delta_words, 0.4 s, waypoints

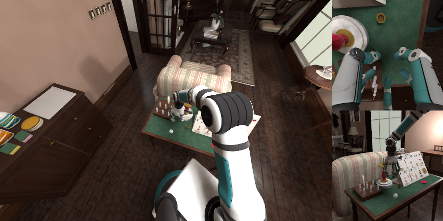R 88 771 454, 0 100 0, -97 0 -24, 58, tips 0 -37 147, 35 -11 147, 22 30 147, -22 30 146, -35 -12 146. Base. Camera 1705, 0 83 56, 100 0 0

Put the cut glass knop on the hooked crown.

R left 41 down 117 near 59 tipaway 0 open 1t500500500i500501500m500500500r500500500l500500500 B500500500
